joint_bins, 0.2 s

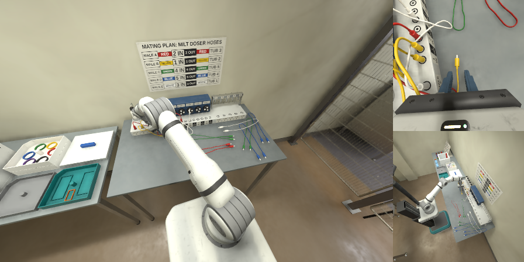R joints -23 62 63 -26 75 -40, 675 158 60, -11 -50 -86, -97 26 -3, 28. Torso joints 566. Base. Head -17 47. Camera 0 126 747, 65 -20 -73, -29 -96 0

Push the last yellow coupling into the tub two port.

126 132 122 120 134 143 65 128 128 128 128 128 128
